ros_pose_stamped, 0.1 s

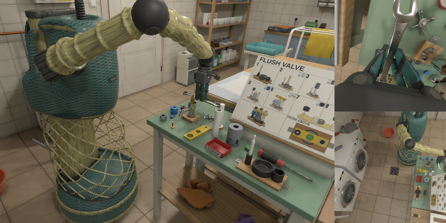R 628 198 76, -1 0 -100, -25 -97 0, 20. Camera 881 -894 587, -33 81 -48, 92 40 3
pose: {position: {x: 0.6277, y: 0.1980, z: 0.0765}, orientation: {x: 0.992, y: -0.128, z: -0.004, w: 0.001}}
gripper: {position: 0.0198}

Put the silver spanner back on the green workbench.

pose: {position: {x: 0.6663, y: 0.1902, z: 0.0522}, orientation: {x: 0.995, y: -0.098, z: 0.001, w: 0.001}}
gripper: {position: 0.0001}
